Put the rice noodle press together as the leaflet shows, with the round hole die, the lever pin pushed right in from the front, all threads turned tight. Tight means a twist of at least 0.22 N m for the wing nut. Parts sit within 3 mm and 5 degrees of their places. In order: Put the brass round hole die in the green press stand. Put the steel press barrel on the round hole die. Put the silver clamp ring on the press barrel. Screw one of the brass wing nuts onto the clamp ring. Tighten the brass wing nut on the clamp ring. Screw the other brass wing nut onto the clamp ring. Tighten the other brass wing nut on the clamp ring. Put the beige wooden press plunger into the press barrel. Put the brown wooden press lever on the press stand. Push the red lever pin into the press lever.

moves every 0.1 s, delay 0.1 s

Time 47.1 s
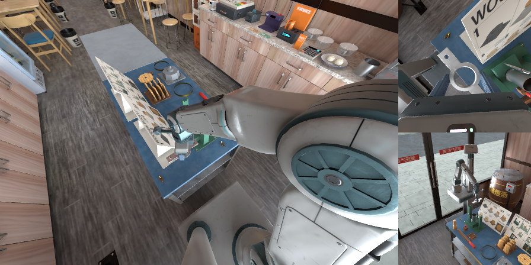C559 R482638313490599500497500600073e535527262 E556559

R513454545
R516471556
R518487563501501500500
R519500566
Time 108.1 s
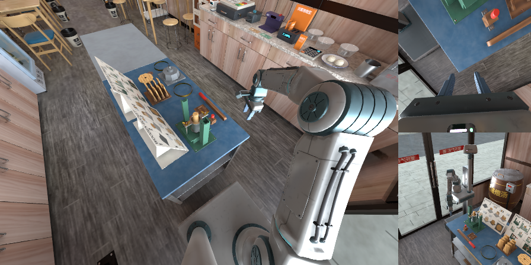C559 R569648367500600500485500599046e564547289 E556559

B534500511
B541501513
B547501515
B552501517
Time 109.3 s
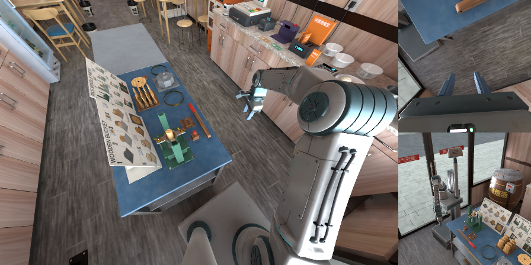C559 R568648367500600500485500599046e562547287 E556559

B578502525
B578502525
B577502524
B576502524
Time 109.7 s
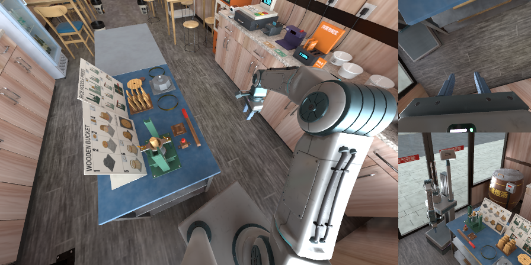C559 R568648367500600500485500599046e562547287 E556559

B573502523
B570502522
B566501521
B563501519
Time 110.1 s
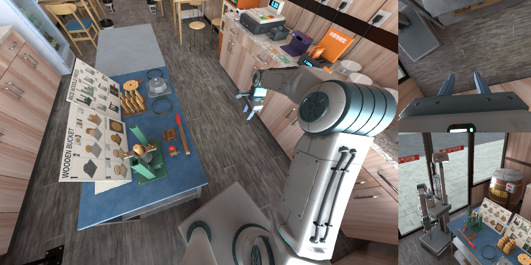C559 R568648367500600500485500599046e562547287 E556559

B558501518
R501500500 B553501518
B547501515
B541501513
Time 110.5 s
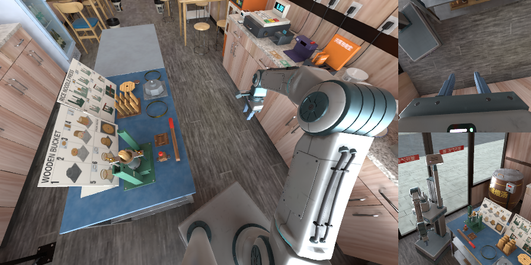C559 R569648367500600500485500599046e563547287 E556559

B535501511
B529500508
B522500506
B514500504
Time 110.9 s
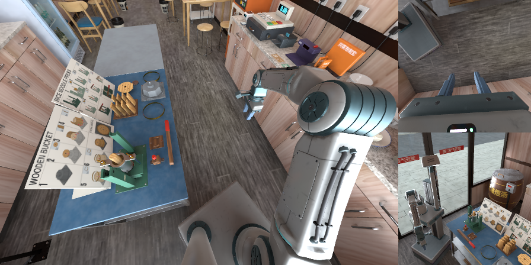C559 R569648367500600500485500599046e563547288 E556559

R499499499 B507500504
B503500505
B503500512
B506500523
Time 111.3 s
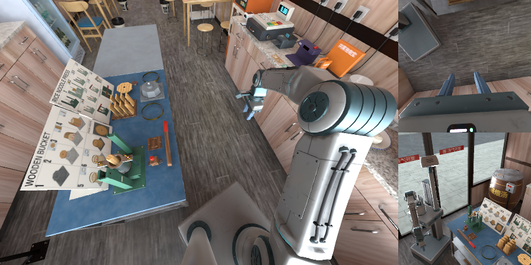C559 R569648367500600500485500599046e564547289 E556559

B510501535
R499500500 B513501544
R499500500 B516501551
R499500500 B519501558
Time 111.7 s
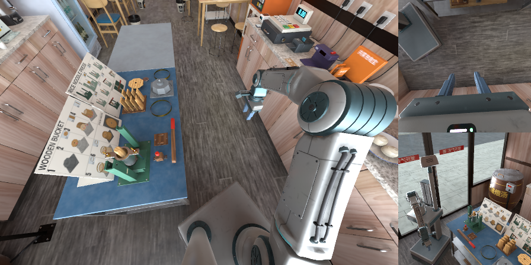C559 R568648367500600500485500599046e565547288 E556559

R499500500500499500500 B521502566
B523502573
B525502577
R500500500 B526502580
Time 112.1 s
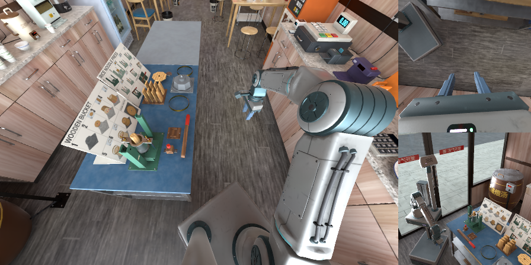C559 R568648367500600500484500599046e565547288 E556559

B527502583
B527502585
B527502586
B526502585
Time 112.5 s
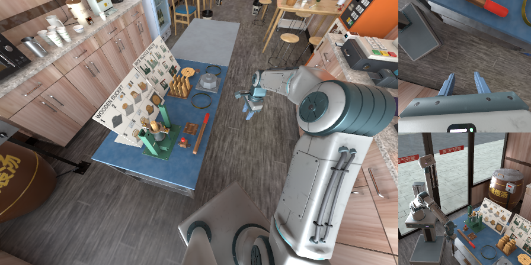C559 R568648367500600500484500599046e565547287 E556559

B526502582
B525502578
B523502572
B520502566
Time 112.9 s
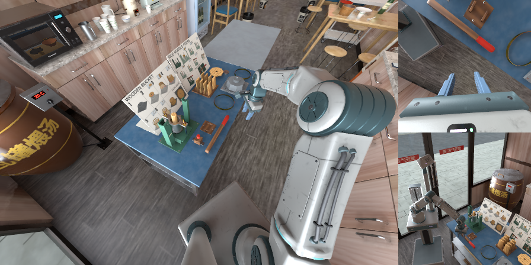C559 R568648367500600500484500599046e565547288 E556559

B518502558
B516502551
R501500500 B513501541
B510501531
